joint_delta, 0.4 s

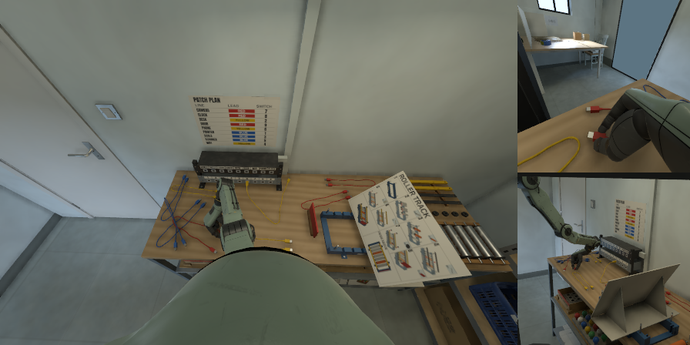R joints -20 31 42 29 -106 -95, 437 214 25, -36 -29 -89, -56 82 -4, 3, tips 19 38 149, 22 67 151, 8 54 75, -13 51 67. Torso joints 824. Base. Head 2 51. Camera 106 4 948, 63 3 -78, 4 -100 0

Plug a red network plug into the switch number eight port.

R559467572550519620497t504516495i503484494m500500501r500501499 B500500500
